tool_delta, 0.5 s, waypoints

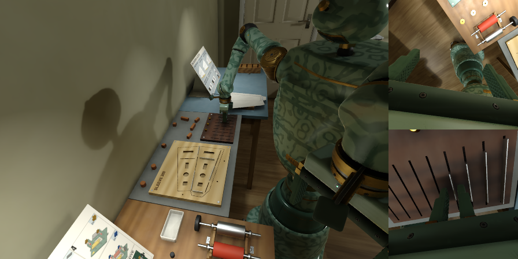R 129 718 1035, 0 100 0, 25 0 97, 17. L 177 319 157, 0 100 0, -43 0 90, 110. Base. Camera 762, -5 60 80, 100 8 0

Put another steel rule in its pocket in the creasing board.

R500500519 L500500500 B500500500
